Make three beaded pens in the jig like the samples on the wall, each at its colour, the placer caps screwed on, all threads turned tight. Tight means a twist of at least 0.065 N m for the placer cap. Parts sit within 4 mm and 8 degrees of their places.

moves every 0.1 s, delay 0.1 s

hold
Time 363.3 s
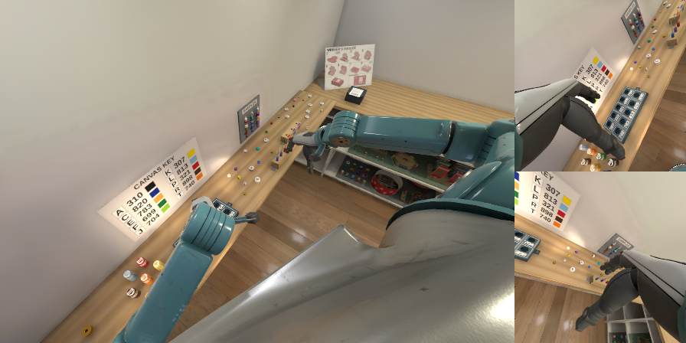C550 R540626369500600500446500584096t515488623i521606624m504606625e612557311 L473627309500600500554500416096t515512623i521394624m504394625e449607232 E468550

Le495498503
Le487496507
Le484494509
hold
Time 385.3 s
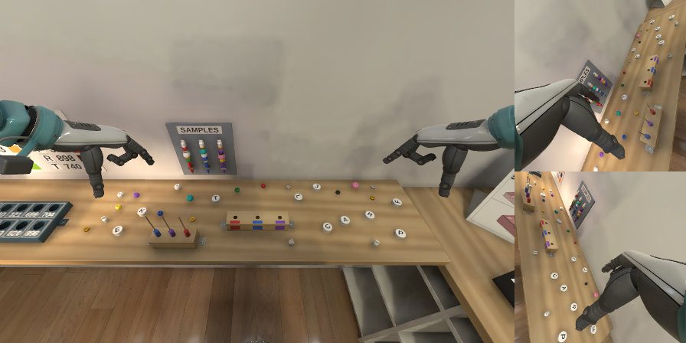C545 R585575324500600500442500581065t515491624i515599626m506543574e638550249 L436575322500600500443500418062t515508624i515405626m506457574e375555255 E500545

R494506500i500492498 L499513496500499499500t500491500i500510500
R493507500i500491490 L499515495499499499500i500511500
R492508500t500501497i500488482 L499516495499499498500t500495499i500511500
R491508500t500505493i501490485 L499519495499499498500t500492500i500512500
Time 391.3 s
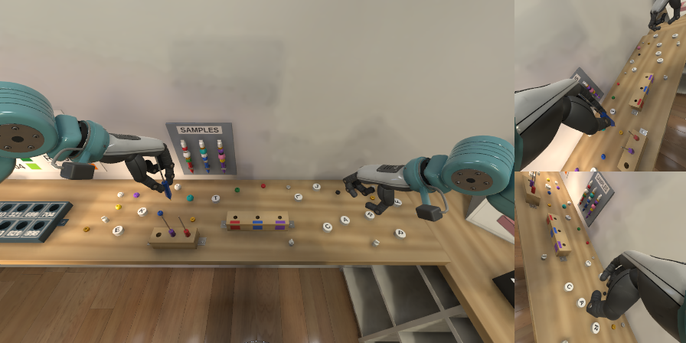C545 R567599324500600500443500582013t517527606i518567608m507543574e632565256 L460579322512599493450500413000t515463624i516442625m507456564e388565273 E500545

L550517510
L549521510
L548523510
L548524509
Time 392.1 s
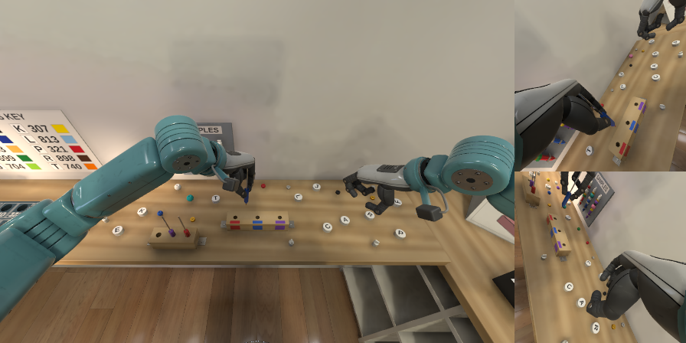C545 R567599324500600500443500582013t517527606i518567608m507543574e632565255 L501598330512599493450500413000t515463624i516442625m507455562e419578290 E500545

L507533502
L502524500
L500513500
L499505500
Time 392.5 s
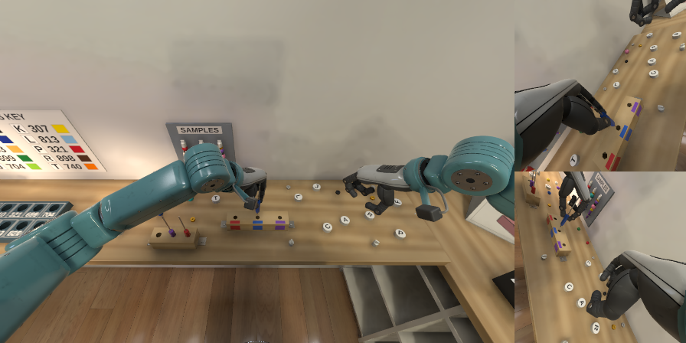C545 R567599324500600500443500582013t517527606i518567608m507543574e632565255 L504610331512599493450500413000t515463624i516442625m507455562e421583287 E500545

hold
hold
hold
L500502500
L500504500
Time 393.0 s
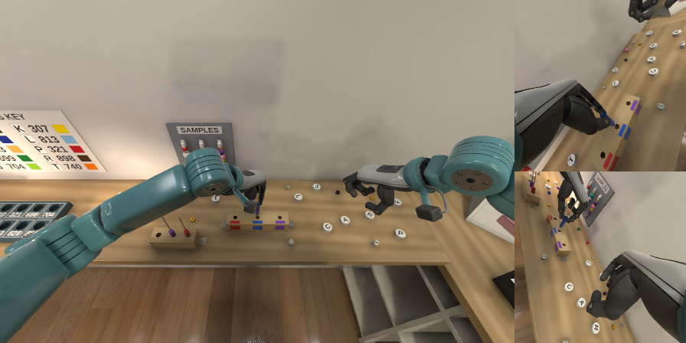C545 R567599324500600500443500582013t517527606i518567608m507543574e632565255 L504611331512599494450500413000t515463624i516442625m507455562e420583287 E500545

L500506500
L500506500
L500506500
L500506500
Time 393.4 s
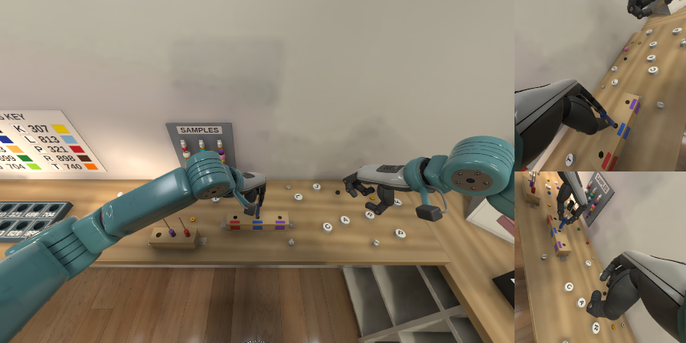C545 R567599324500600500443500582013t517527606i518567608m507543574e632565255 L504613331512599493450500413000t515463624i516442625m507455562e420584286 E500545

L500506500
L500505501
L500505501
L500506500
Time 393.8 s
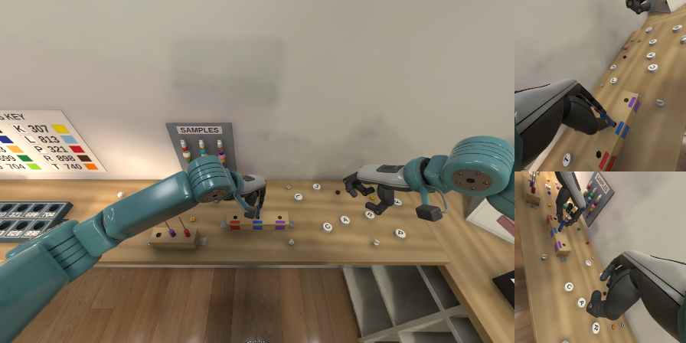C545 R567599324500600500443500582013t517527606i518567608m507543574e632565255 L504615331512599494450500413000t515463624i516442625m507455562e420585285 E500545

L500506499
L500506500
L500506500
L500506500
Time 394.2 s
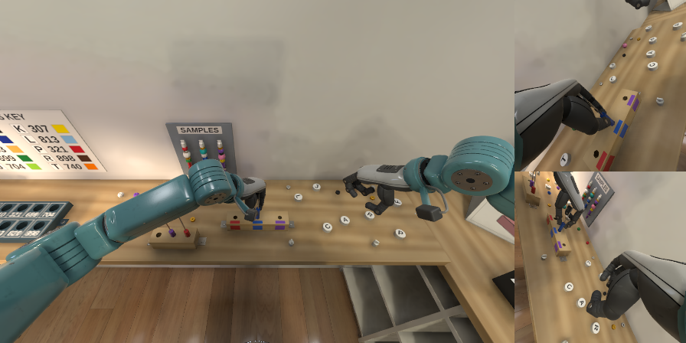C545 R567599324500600500443500582013t517527606i518567608m507543574e632565255 L504618331512599493450500413000t515463624i516442625m507455562e420586284 E500545

L500506500
L500506500
L500505500
L500505500
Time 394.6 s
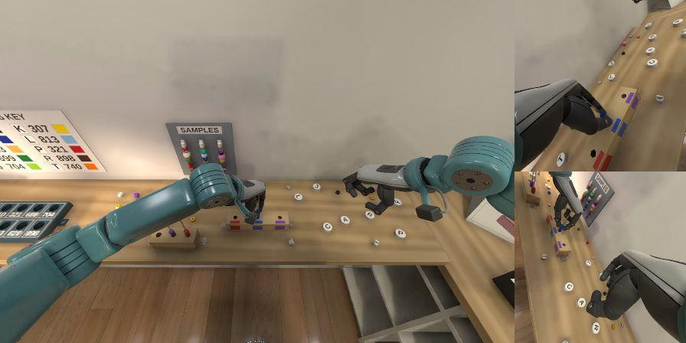C545 R567599324500600500443500582013t517527606i518567608m507543574e632565256 L504621331512599494450500413000t515463624i516442625m507455562e420587284 E500545

L500505500
hold
hold
hold
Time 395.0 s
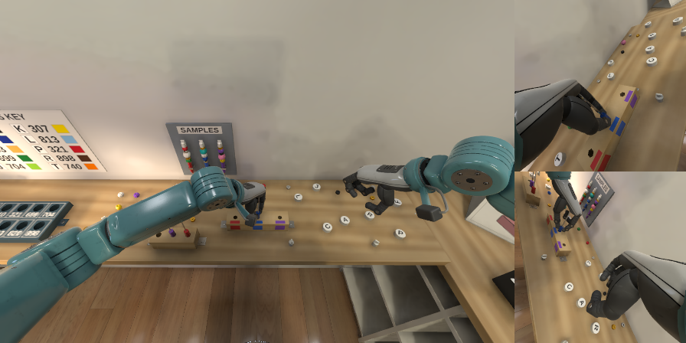C545 R567599324500600500443500582013t517527606i518567608m507543574e632565256 L504622331512599494450500413000t515464624i516443625m507455562e420588283 E500545

R494505507501496499500 L500501500t500494499i501506498
R488511515502492499500 L500502500499500500500t500499500i500501500
R481517525503488498500 L500501501t500501500i500499500
R476520531504485498500 L500497501t500501500i500498500
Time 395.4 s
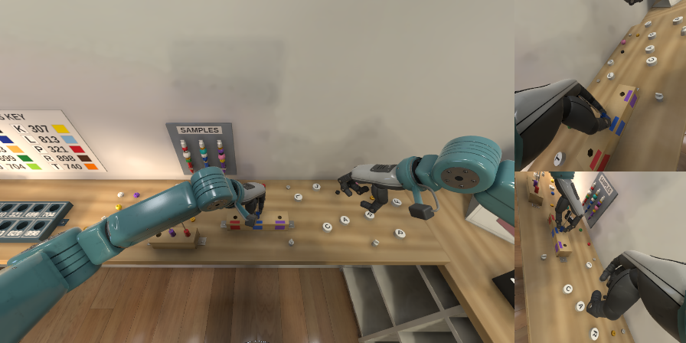C545 R563602329501600502436499577013t517527606i518567608m507543574e627570261 L504622331512599493450500413001t515465625i516442626m507455562e420588283 E500545

R473523534504483498500 L500489500t501502500i500498500
R472525535505482497500 L500479500i499497500
R471525536505482497500 L500467500t500507500i499492500m500500502
R472525536505482497500 L500458500t500507500m500501507
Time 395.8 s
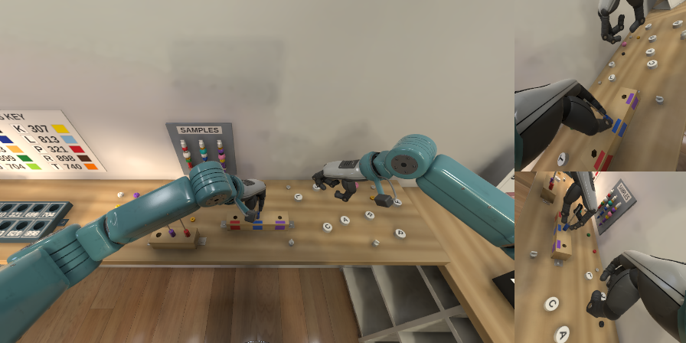C545 R552612343504600508419498558013t517527606i518567608m507543574e613578275 L504616331512599493450500413005t516467625i515439626m507455562e420585286 E500545

R472525536505482497500 L498456500m500501505e500480515
R472525536505482498500 L494460499i500498500m500501507e497480513
R473523535505482498500 L483469496t500501500m500500505
R475522532505484497500 L471479493m500500505
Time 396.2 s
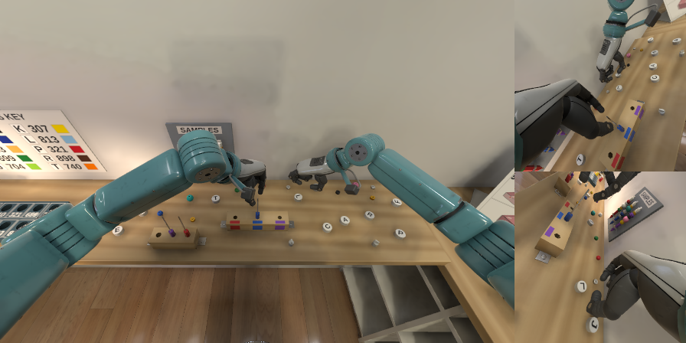C545 R539623359504599515406498534013t517527606i518567608m507543574e596579287 L502598330512599493450500413014t515473625i515432626m507456570e418577290 E500545

R480517525504488498500 L459485491
R487512517503491499500 L452487490
R494506509 L450488489
L450488489
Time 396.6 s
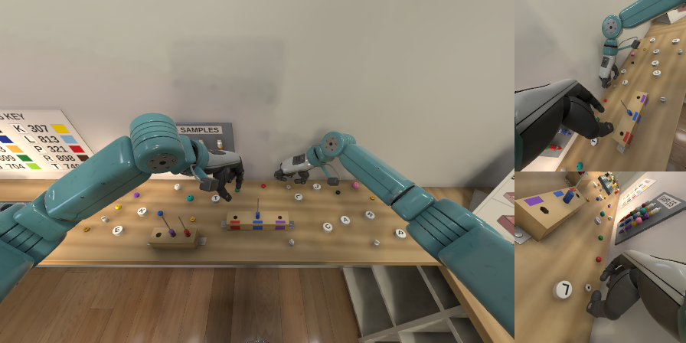C545 R532630369503598520401500517013t517527606i518567608m507543574e583578294 L484591326512599493451500413014t515474625i515432626m507456573e402573282 E500545

L449488488
L449490488
L453493490
L458497491
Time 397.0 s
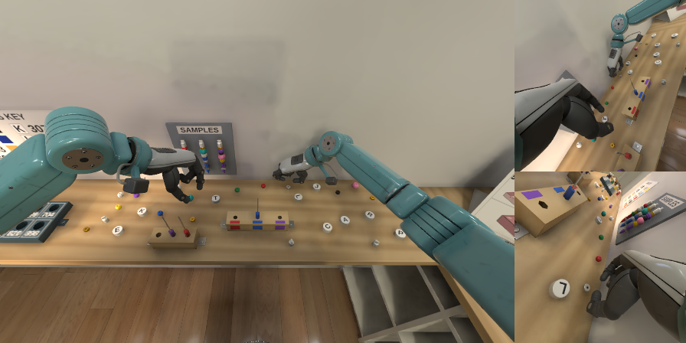C545 R531630369503598521401499517013t517527606i518567608m507543574e583578294 L462587321512599493450500413014t515474625i515432626m507456574e385566267 E500545

L466507493
L474519494
L481533496
L487543498
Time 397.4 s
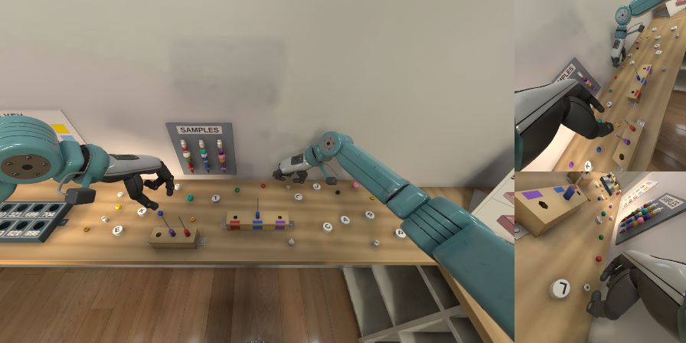C545 R532630369503598521402499517013t517527606i518567608m507543574e583578294 L449592318512599493450500413014t515474625i515432626m507456574e376562254 E500545

L492548499
L496545499e499506490
L498535499
L499525499
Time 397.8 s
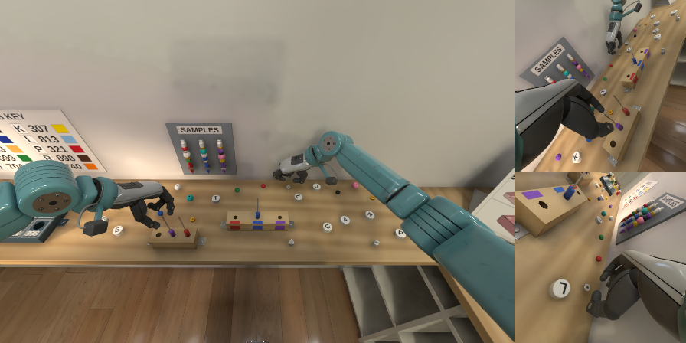C545 R532630369503598521402499517013t517527606i518567608m507543574e583578294 L445612317512599493450500413014t515474625i515432626m507456574e376565249 E500545

L500513500
hold
L500500500
hold
R500501500
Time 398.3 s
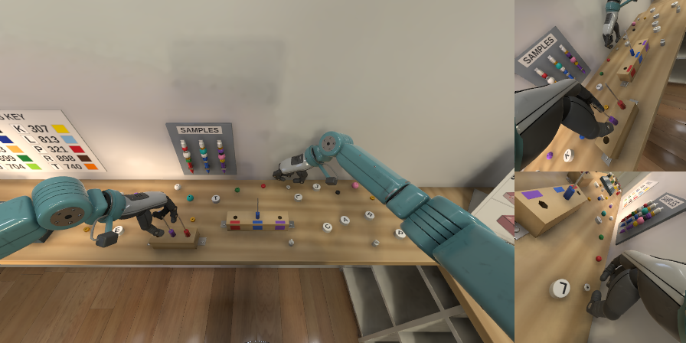C545 R532630369503598521402500517013t517527606i518567608m507543574e583578294 L445616317512599493450500413014t515474625i515432626m507456574e376566248 E500545

R500506499
R499511498
R499514498
R499514499
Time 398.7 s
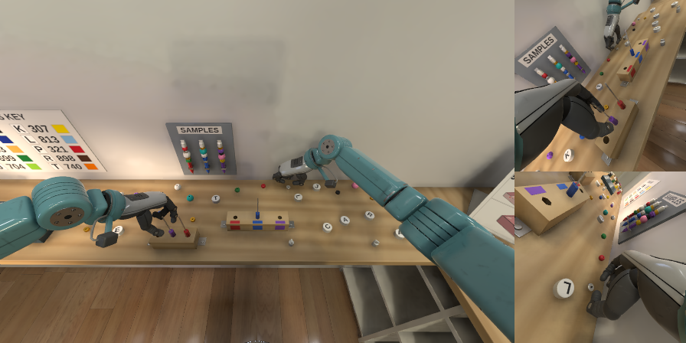C545 R531634369503598521402500517013t517527606i518567608m507543574e582579293 L445616317512599493450500413014t515474625i515432626m507456574e376566248 E500545

R499512499
R500508499500499499500
R500504500
R500501501500500500500
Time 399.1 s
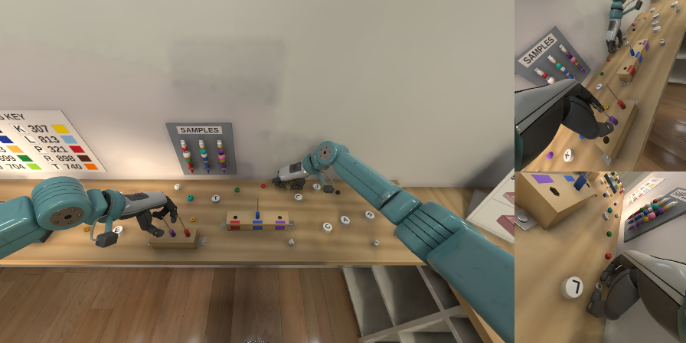C545 R531638368504598521401500517013t517527606i518567607m507543574e581580293 L445616317512599493450500413014t515474625i515432626m507456574e376566248 E500545

hold
R500500500
Rt500503500i500498500
R500501500t500505500i500495500
R500502500
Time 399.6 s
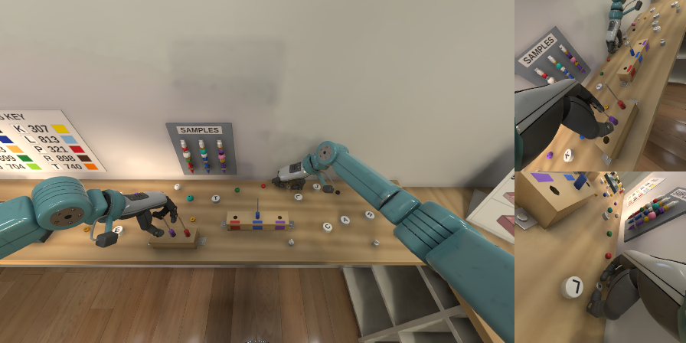C545 R531638368503598521401500517011t517528606i518566607m507543574e581580293 L445616317512599493450500413014t515474625i515432626m507456574e376566248 E500545

R500502500t500503500i500496501
Ri500496501
Rt500502500i500496501
Rt500502500i500495500
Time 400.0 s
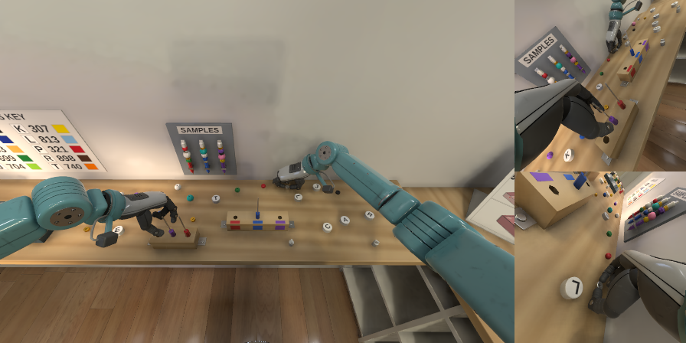C545 R531638369503598521401500517004t517532607i518560608m507543574e581580293 L445616317512599493450500413014t515474625i515432626m507456574e376566249 E500545

Rt500499499i500499499
Rt501502498i501498498m500500498
Rt501504497i501496498m500500497
Rm500500497
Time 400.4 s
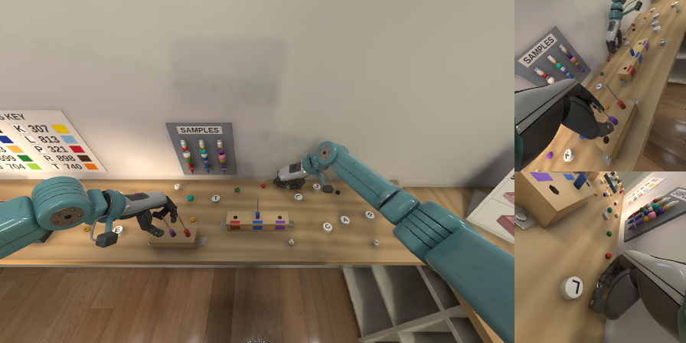C545 R531638368503598521401500517003t518533605i519559606m507543572e581580293 L445616317512599493450500413014t515474625i515432626m507456574e376566248 E500545

Rt500504499i500495499m500500497
R501500500t500504499m500500497
R501493499500499500500m500500497
R499484498500497500500t501505498i501495498m500500497
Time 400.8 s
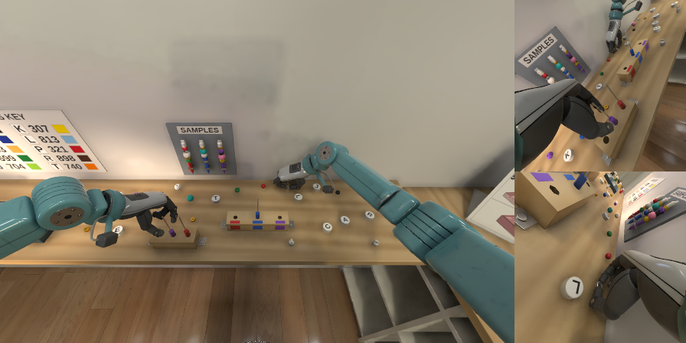C545 R531638368503598521401500517002t517534606i518558607m507543569e581580293 L445616317512599493450500413014t515474625i515432626m507456574e376566248 E500545

R494473492500494500500t501503499i501496499m500500497
R488466485500491500500t500502499i500498499m500500497
R483464477500488500500m500501498
R478464471500487500500i500497499m500501500
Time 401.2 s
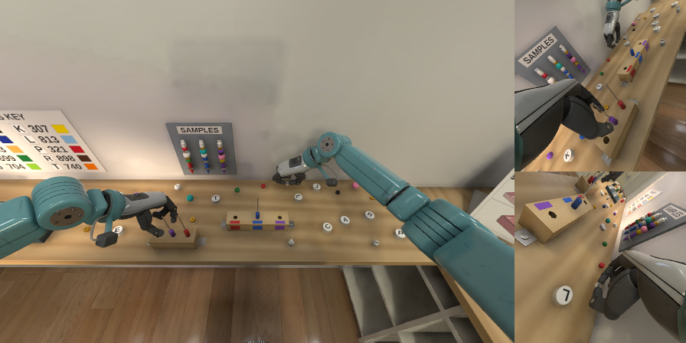C545 R528625364501598521400500506002t518534606i518558608m507544565e586578293 L445616317512599493450500413014t515474625i515432626m507456574e376566248 E500545

R476465468499487500500t501503498i501497498m500501500e508492502
R475466467499487500500t501504498i501496498m500500499
R474468466499487500500
R473470465499487500500t500505498i500495498m500500498
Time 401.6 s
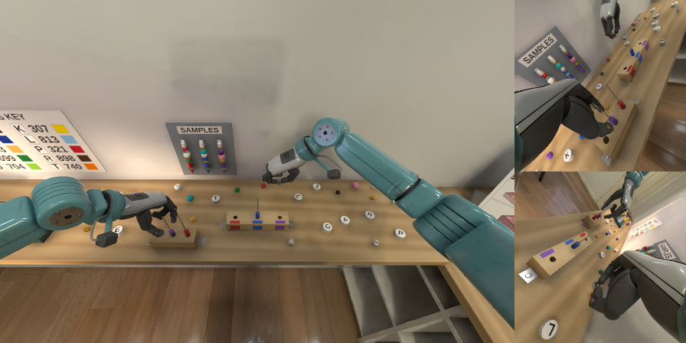C545 R516609348497598521401500484002t518534606i519558608m507544564e588575294 L445616317512599493450500413014t515474625i515432626m507456574e376566248 E500545

R473475465499487500500i501495498
R475482467500488500500t500506498i501494498m500501499
R480489474500491500500i501494497
R486495482499494500500
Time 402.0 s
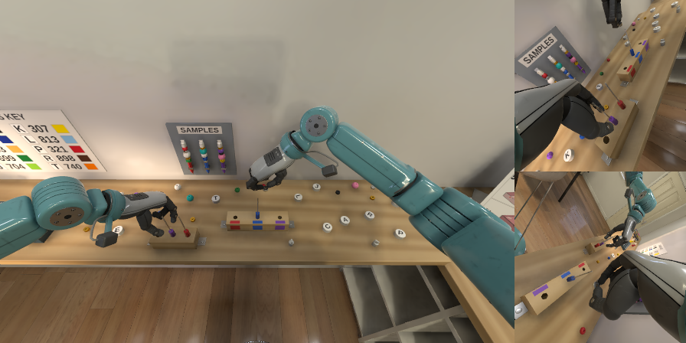C545 R505600334494598521405501468002t518534607i518557608m507545563e585574296 L445616317512599493450500413014t515474625i515432626m507456574e376566248 E500545

R492498490499497501500
hold
hold
hold
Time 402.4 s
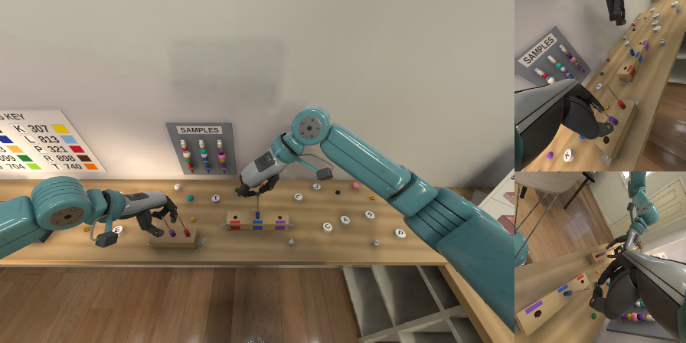C545 R503600331493598520406500466002t518534607i518557608m507545563e584574296 L445616317512599493450500413014t515474625i515432626m507456574e376566248 E500545

hold
R500505502
R500509503
R500511503
R500510501
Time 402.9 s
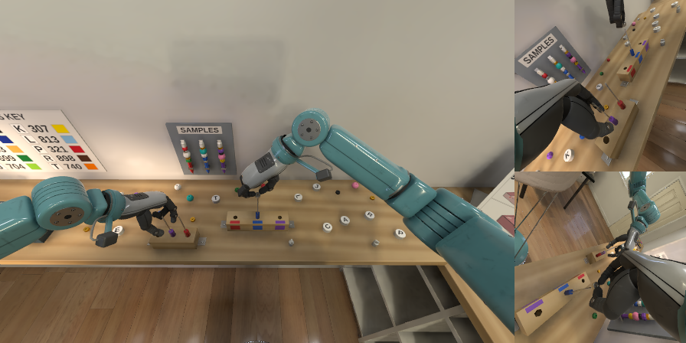C545 R503602332493598519406500466002t518534607i518557608m507545563e584575295 L445616317512599493450500413014t515474625i515432626m507456574e376566248 E500545

hold
hold
hold
R500502500
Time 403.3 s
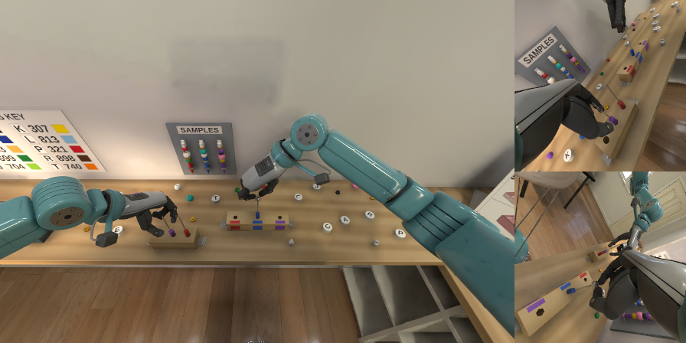C545 R503604332493598519406500466002t517534607i518557608m507545563e584576295 L445616317512599493450500413014t515474625i515432626m507456574e376566248 E500545

R500503500
hold
R500501501
hold
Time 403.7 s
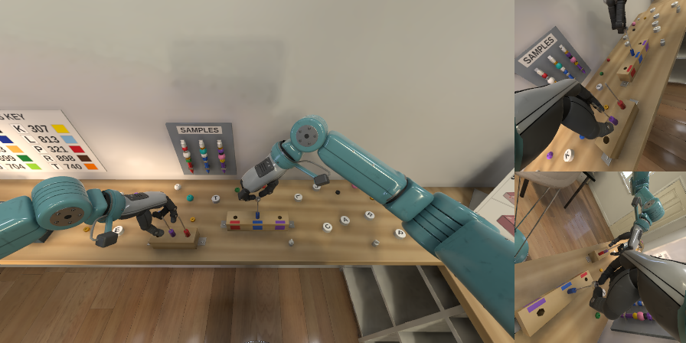C545 R503605332493598519406500466002t517534607i518557608m507545563e584576295 L445616317512599493450500413014t515474625i515432626m507456574e376566248 E500545

R500500500
R500501500499500499500 L501501500
R500506500494500497500 L502505500
R500512500489500496500 L502509499
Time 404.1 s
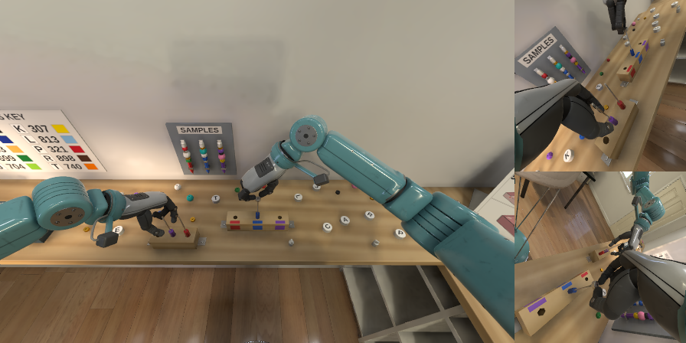C545 R503606332495599516406500466002t517534607i518557608m507545563e582576295 L446617317512599493450500413014t515474625i515432626m507456574e376567249 E500545

R499517500487499496500 L502511499
R499519500488499496500i501495498 L502510499
R500522499493500497500 L502508499
R501524498t502505497 L502506499
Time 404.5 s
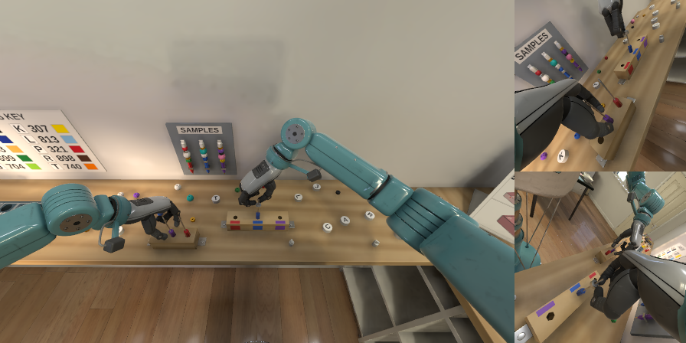C545 R503614332500600500406500465000t516536606i519555607m507545563e576576296 L447621317512599493450500413014t515474625i515432626m507456574e377569248 E500545

R501523498 L501504499
R501517498
R501510498
hold
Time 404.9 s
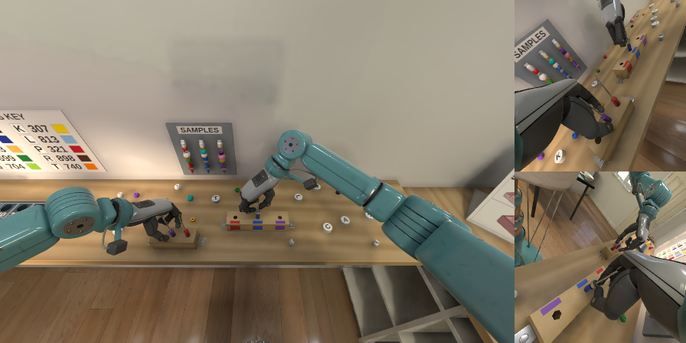C545 R503621332500600500406500465000t516535606i519556608m507545563e575579295 L447622317512599493450500413014t515474625i515432626m507456574e377569248 E500545

hold
hold
Rt502504499i501496498 Lt500496500i500504500
R501502498t500501499i500499499 Lt500494500i500506500
